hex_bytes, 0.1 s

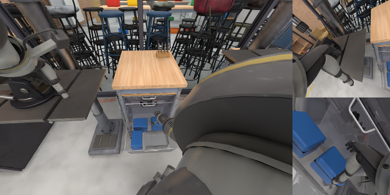R 98 770 439, 8 100 1, -25 1 97, 81, tips 6 -10 101, 18 110 90, 2 107 96, -13 104 93, -26 106 69. L -246 184 212, 3 100 9, 70 4 -71, 81, tips 13 10 103, 18 -89 104, 3 -90 105, -11 -90 102, -24 -88 86. Head -48 47. Camera 1258, 0 73 68, 100 0 0

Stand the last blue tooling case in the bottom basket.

81977E7328008008000008117E47F08008008008008008008068117F4800800800800800800800800800000800800800800800800800800800800800800800800800800800
